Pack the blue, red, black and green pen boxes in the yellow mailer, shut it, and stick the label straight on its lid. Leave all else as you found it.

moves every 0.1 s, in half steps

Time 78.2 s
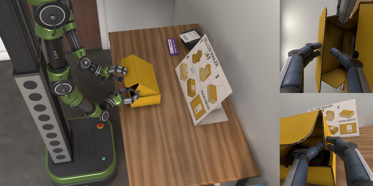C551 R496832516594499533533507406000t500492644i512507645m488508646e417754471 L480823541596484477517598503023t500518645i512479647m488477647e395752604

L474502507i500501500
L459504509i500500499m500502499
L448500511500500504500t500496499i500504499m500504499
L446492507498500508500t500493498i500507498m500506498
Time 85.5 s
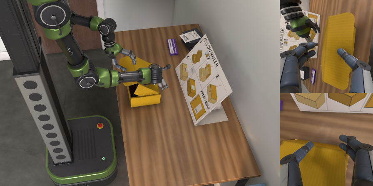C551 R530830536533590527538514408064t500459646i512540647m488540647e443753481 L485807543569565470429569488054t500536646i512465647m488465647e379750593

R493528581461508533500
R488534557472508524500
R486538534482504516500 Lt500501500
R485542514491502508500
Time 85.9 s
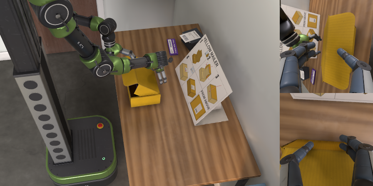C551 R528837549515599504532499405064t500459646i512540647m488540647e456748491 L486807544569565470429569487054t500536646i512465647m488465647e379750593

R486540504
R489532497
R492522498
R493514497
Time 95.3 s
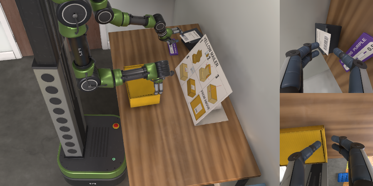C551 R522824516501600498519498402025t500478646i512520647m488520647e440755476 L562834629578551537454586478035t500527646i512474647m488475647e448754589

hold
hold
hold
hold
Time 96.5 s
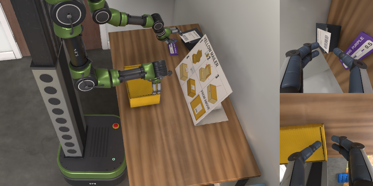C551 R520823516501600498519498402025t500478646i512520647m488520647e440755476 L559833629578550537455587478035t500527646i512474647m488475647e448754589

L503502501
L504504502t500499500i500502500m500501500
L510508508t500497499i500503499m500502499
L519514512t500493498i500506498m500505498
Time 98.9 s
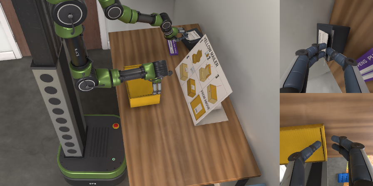C551 R520823516501600498519498402025t500478646i512520647m488520647e440755476 L571835635578550537455587478000t500506645i512493647m488492646e463751594

L510440505
L510438505
L510434505
L508430505i500507497
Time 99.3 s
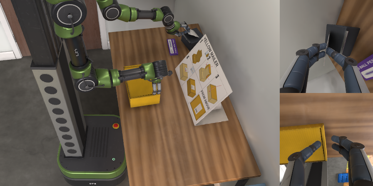C551 R520823516501600498519498402025t500478646i512520647m488520647e440755476 L573825636578550537455587478000t500506644i512493646m488492646e460752593

L504428502
L500438500
L499454498
L499472498
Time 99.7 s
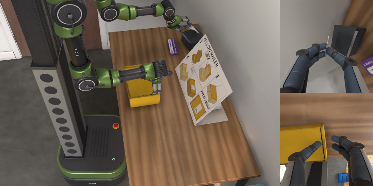C551 R520823516501600498519498402025t500478646i512520647m488520647e440755476 L574815636578550537455587478000t500506644i512493646m488492646e458753592

hold
hold
hold
L497498499499500503500
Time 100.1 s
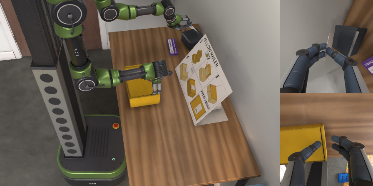C551 R520823516501600498519498402025t500478646i512520647m488520647e440755476 L574814636578550537455587478000t500506644i512493646m488492646e458753592

R497500499 L493494492495498508500
R498500501 L487488482489494516500
R498502501498500501500 L474482464475486529500
R498502501499500503500 L462478446465478542500
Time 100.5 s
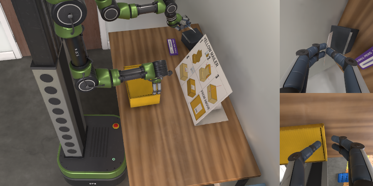C551 R520824516501600498519497402025t500478646i512520647m488520647e440755476 L571813632570562535447578468000t500506644i512493646m488492646e459752592

L448482426453470554500
R498500501 L439490411446464561500
L433506398445458559500
L433518393449456554500
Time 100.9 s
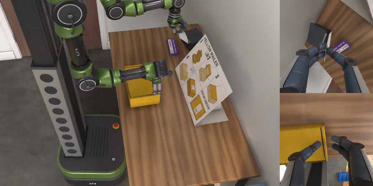C551 R520824516500600498519498402025t500478646i512520647m488520647e441755476 L560813617538589524437544436000t500506644i512493646m488492646e466751593

L433528389455458546500
L437528388463460536500
L436520387472466527500
L434508388478474518500
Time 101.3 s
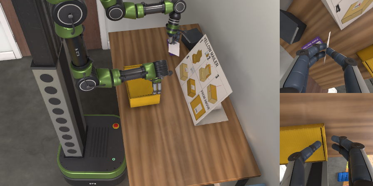C551 R520824517500600498519498402025t500478646i512520647m488520647e441755476 L549817598515598511448517416000t500506644i512493646m488492646e466751591

L435492392484484508500
L432478396488492503500
L429464403492500495500
L425456407495508491500
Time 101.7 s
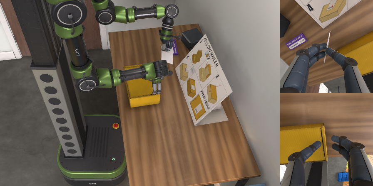C551 R520824516500600498519498402025t500478646i512520647m488520647e441755476 L538813580514599505451511413000t500506644i512493646m488492646e455754587

L420452411499518487500
L416454411506526482500t500493497i500508496
L409462408514534477500
L404474404523542472500
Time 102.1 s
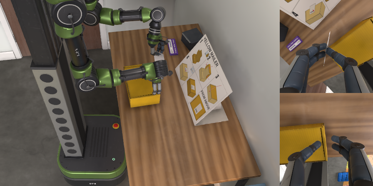C551 R520824516500600498519498402025t500478646i512520647m488520647e441755476 L526806566523597506442519421000t500506644i512494646m488492646e437755586

L401490406532548464500
L402506415540552457500
L409520427544552450500
L419530437547552446500
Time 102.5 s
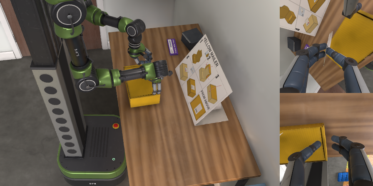C551 R520824516500600498519498402025t500478646i512520647m488520647e441755476 L508807550553583518431555453000t500506644i512494646m488492646e422753596

L432536445543548444500
L443540453540544443500
L457536460531536451500
L470528469521528461500
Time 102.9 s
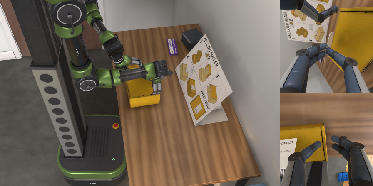C551 R520824516500600498519498402025t500478646i512520647m488520647e441755476 L500813542580557519445582485000t500506644i512494646m488492646e426751609

L481516481512518477500
hold
hold
hold
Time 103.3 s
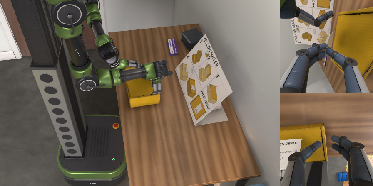C551 R520824516500600498519498402025t500478646i512520647m488520647e441755476 L498814540585550516451586491000t500506644i512494646m488492646e429751611

hold
L499504498
L500512500
L500524500499500503500
L501534502
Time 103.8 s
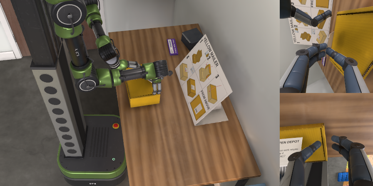C551 R520824516500600498519498402025t500478646i512520647m488520647e441755476 L499817540585551516450586490000t500506644i512494646m488492646e429751610

L496540500499500505500
R496500505 L490542499498502508500
R492502517 L483540499497502514500
R485504533 L477540497497500518500
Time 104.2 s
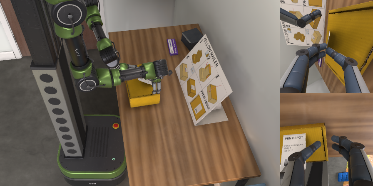C551 R519824518500600498519498402025t500478646i512520647m488520647e441755476 L497824540582556515445583490000t500506644i512494646m488492646e429751609

R481508549 L475540497495500519500
R477510558 L476538496497500518500
R477510566 L482532497498500515500
R475510567 L486524497497500511500
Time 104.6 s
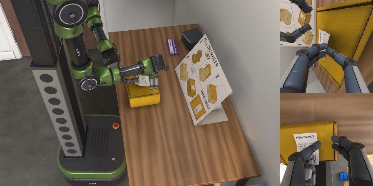C551 R516826528500600497519497402025t500478646i512520647m488520647e442755477 L494831539576564514437577488000t500506644i512494646m488492646e429752608

R474512565 L492516498
R474516560 L496508500499500503500
R477520554
R480524545502502499500
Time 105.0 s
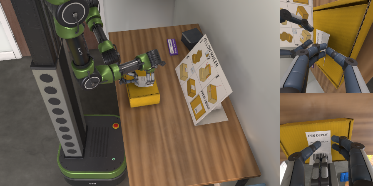C551 R512828537500600497519497402025t500478646i512520647m488520647e443755478 L493833539574566514436576488000t500506644i512494646m488492646e429752607

R483528534
R487530524
R492530514
R496530505
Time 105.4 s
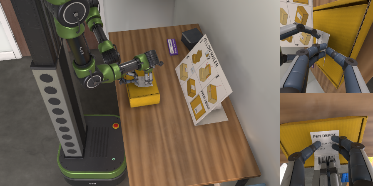C551 R510834542500600497518497402025t500478646i512520647m488520647e444755480 L493833539574566514436575488000t500506644i512494646m488492646e429752607

R498524501
R500516500
R499512498
L499498498
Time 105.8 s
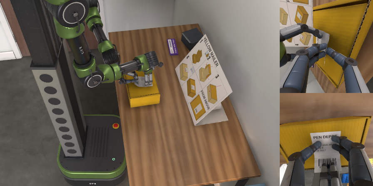C551 R510836543500600498518498402024t500479645i512521647m488521646e445754480 L493833540574566514436576488000t500506644i512494646m488493646e429752607

hold
Rt500498501
hold
hold
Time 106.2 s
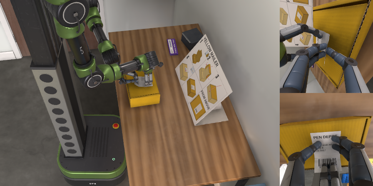C551 R510836543500600498518498402024t500479645i512521647m488521646e445754480 L493833540574566514436576488000t500506644i512494646m488493646e429752607

Lt500496499i500504499m500504499
Lt500499500i500501500m500501500
Rt500497502 Lt500502500i500498500m500498500
Lt500503500i500497500m500497500
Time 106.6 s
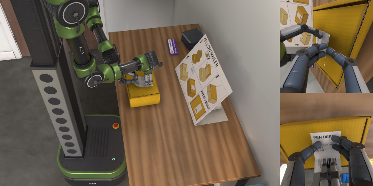C551 R510836543501600498518498402024t500480645i512521647m488521646e445754480 L493832539574566514436576488000t500508645i512492646m488492646e429752607

Lt500504500i500496500m500496500
Rt500496502 Lt500508500i500493500m500493500
Lt500509500i500494500m500495500
Rt500495502 Lt500508500i500495500
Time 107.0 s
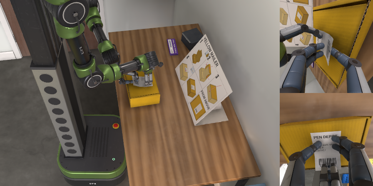C551 R510836543500600499518499402024t500480645i512521647m488521647e445754480 L493832539574566514436576488014t500517645i512486646m488486646e429752607

Rm500499501 Lt500506500m500498501
hold
Rt500494501 Lt500501500
hold
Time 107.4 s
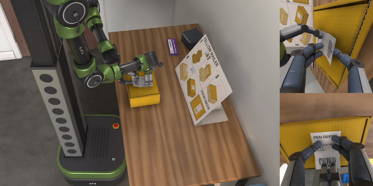C551 R510836543500600499518498402024t500479645i512521647m488521647e445754480 L493832539574565514436576488020t500521646i512484647m488484647e429752607

Lt500499500
Lt500498500
Rt500494502 Lt500497500
hold
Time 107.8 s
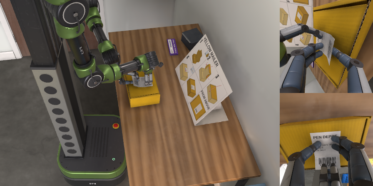C551 R510836543500600498518498402024t500479645i512520647m488520647e445754480 L493832539574565514436576488018t500519646i512484647m488484647e429752607

Lt500498500
Rm500501500 L495500499t500498500
Ri500501500 L490500499t500498499
L482498497
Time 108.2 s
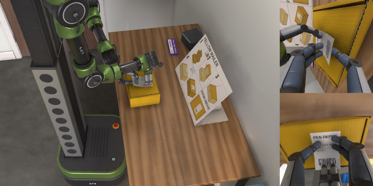C551 R510836543500600498518498402024t500479645i512520647m488520646e445754480 L492832539574565514436576488016t500517646i512484647m488484647e429752607

L474496495
Rt500494502 L458492493
L448488492t500501499i500499500m500499500
L441482499
